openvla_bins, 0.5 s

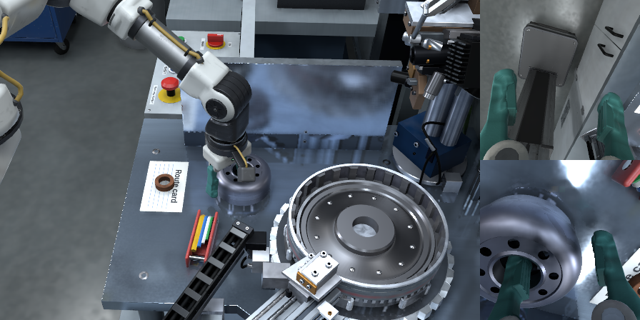R -23 38 1023, -1 71 70, -79 43 -44, 54. L -497 -258 975, -1 71 71, 100 3 -2, 72. Camera 785, 1 -71 -71

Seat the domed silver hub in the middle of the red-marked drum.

128 132 131 129 128 128 72 128 128 128 128 128 128 255
